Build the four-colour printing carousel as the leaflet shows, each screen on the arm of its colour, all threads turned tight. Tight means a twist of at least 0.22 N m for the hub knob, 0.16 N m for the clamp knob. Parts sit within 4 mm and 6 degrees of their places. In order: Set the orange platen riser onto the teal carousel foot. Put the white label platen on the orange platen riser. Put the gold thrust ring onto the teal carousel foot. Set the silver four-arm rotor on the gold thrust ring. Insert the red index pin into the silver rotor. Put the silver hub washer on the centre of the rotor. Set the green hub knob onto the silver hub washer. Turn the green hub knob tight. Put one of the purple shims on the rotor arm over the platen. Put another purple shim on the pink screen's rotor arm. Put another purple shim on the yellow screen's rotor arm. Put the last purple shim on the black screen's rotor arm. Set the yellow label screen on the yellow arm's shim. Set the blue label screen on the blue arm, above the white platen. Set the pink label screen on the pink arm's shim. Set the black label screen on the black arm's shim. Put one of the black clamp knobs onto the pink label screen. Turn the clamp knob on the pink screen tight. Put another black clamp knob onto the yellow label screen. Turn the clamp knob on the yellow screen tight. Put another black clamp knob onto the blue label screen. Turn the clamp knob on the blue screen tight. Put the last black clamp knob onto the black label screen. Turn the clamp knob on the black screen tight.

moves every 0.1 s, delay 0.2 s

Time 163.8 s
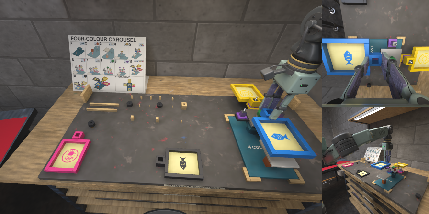C543 R588588337499600500505500600031e585551250

hold
R500500500
hold
hold
hold
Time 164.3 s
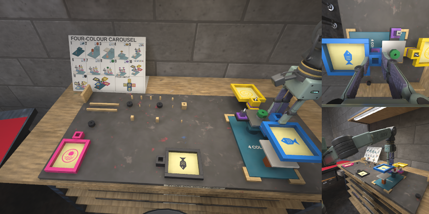C543 R594592336500600500505500600031e586554249

R500504501
R501508501
R501511501
R500511500
R500511500
R500511500
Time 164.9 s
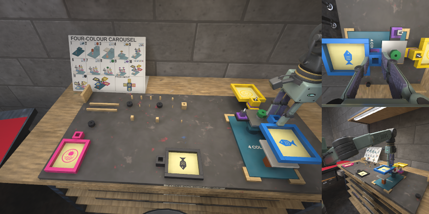C543 R595595337500600500505500600031e586555249

R500512499
R500513499
R500513500
R499511500
R499506500
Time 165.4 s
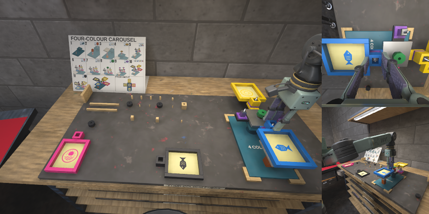C543 R595602336500600500505500600031e587558248

hold
hold
R500500500500500500510
R500500500500500500508
hold
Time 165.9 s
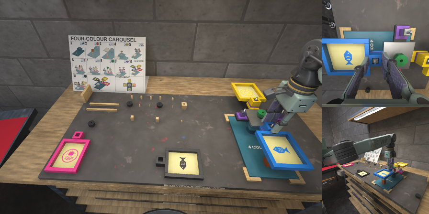C543 R595604336500600500505500600031e588560248

hold
hold
R500493500
R499484500
R488480501500503500500
R473482502500506500500
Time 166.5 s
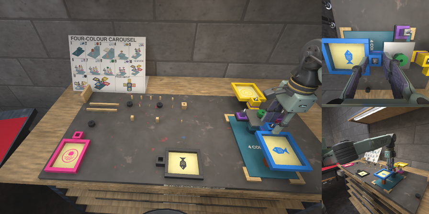C543 R595603336500600500505500600040e588559248

R457488503500510500500
R448494503500512500500
R442501503500514500500
R442506503500515500500
R443508504500515501500
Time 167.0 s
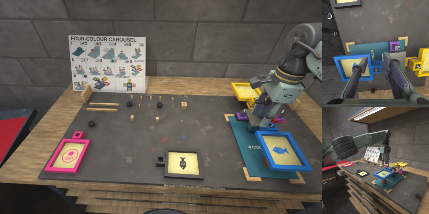C543 R579596337500600500518500598040e586553249

R442508504500514501500
R442508504500514501500
R440508504500515501500e496498526
R443508504500515501500e495501529
R442508504500515501500e494504534
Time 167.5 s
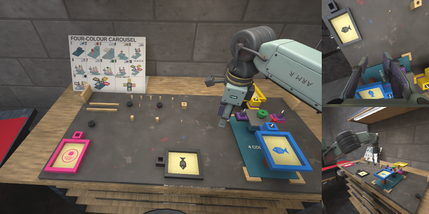C543 R549599339501600500542499591040e583548256

R442508503500515501500e492505537
R442507503500515501503e489502539
R442508504500515501500e486506544
R442508504500515500500e482504544
R441508504500515500500e478505546
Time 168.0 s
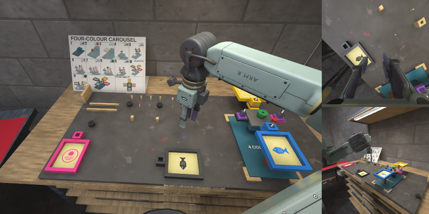C543 R519603341500600500565500576040e579549274

R442508504500515500500e475506546
R443508504500514501500e471502543
R442508503501515501500e467504543
R441507503501515501500e463507543
R442508504500515501500e460505540
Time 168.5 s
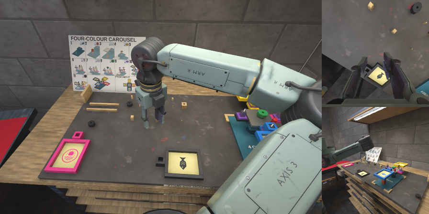C543 R489607343501600499582500557043e567550298

R442508504500515501500
R442508504501515500500e453499533
R441507503501515500500e451503531
R441508504500515501500
R442508504500515501500
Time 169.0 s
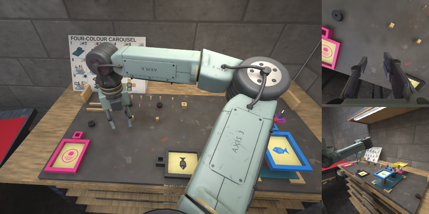C543 R459611345501600500594499534043e545551318

R442508504501514501500
R442510504501514500500
R445514504501514500500
R456520503501512501500
R469523502501509501500
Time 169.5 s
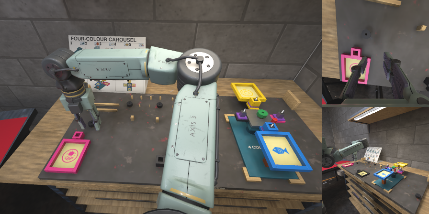C543 R429616346501600499600499508043e517552329

R485517502500505501500
R495508501500502501500
R500501501
hold
R500500501
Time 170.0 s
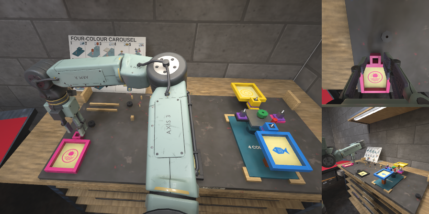C543 R415624347500600499600499495043e504556332

R500507501
R500515500
R500517500
R500514500
hold
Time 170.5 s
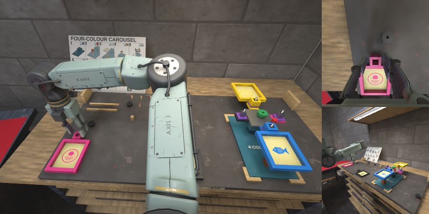C543 R415627347500600500600500495043e504557332

R500503499
R500500500
R500500500500500500460
R500500500500500500460
R500500500500500500460
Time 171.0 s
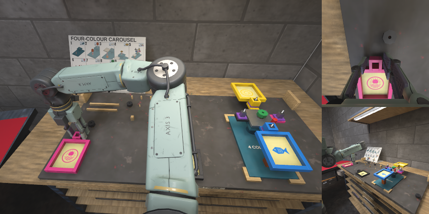C543 R415631347500600500600500495043e504559333

R500500500500500500461
hold
hold
hold
hold
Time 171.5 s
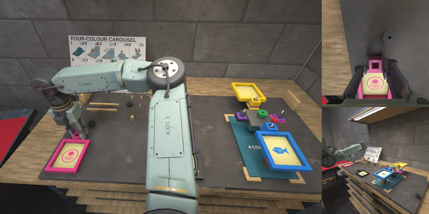C543 R415631347500600500600500495031e504559333

hold
hold
R511490501500498500500
R523481501500495500500
R537475501500492500500
R547475501500489500500
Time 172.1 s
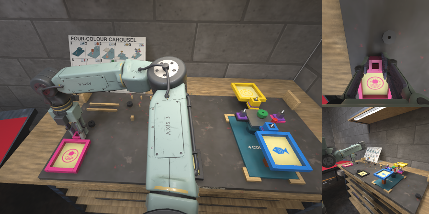C543 R416630347500600500600500496031e505558332

R552479502499488500500
R556482502499487500500e550498485
R556484501499487499500
R556485501499487499500
R556485501499487499500
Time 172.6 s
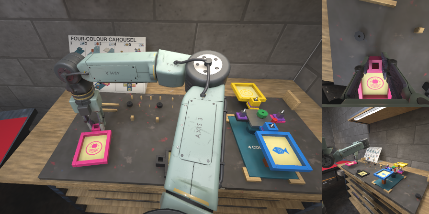C543 R440618348499600500599501515031e528553326

R556485502499487500500
R555485502499487500500
R556484502500487499500
R556485501500487499500
R556485502499488499500
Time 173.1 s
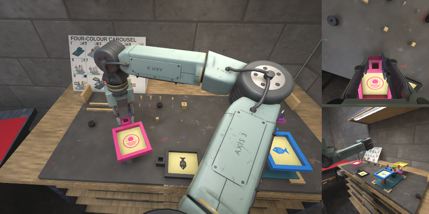C543 R468610349499600500593501537031e552553313

R554485502499488500500
R555484502499487499500
R556484502500487499500
R555485502500488499500
R556485502500487500500e519496466
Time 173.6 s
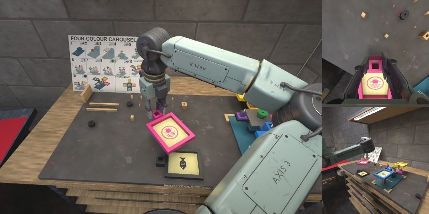C543 R497602350500600500582500558031e570555297

R555485501499487500500e515493468
R556484502499487499500
R556485502500487499500e510495473
R556487502500487499500e507490473
R556489501500487499500e506493476
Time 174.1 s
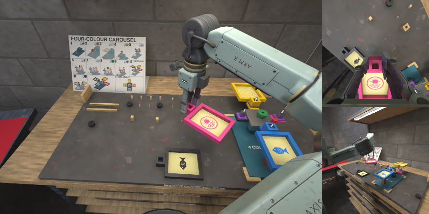C543 R526595351499600500567500575031e579556281

R557493502500487499500e506500482
R557496502500487500500e504496482
R558498502500487499500e503495484
R557498501500488499500
R557499502500487499500
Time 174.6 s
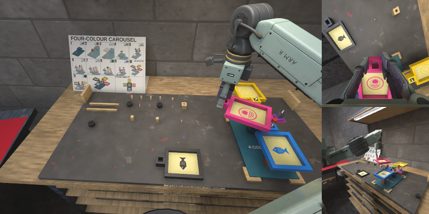C543 R555590351499600500547501588031e583553269

R557499502500487499500
R557499502500487499500
R557499502500488499500e497493502
R557502503500487499500e496493506
R554504503500487498500e496497509
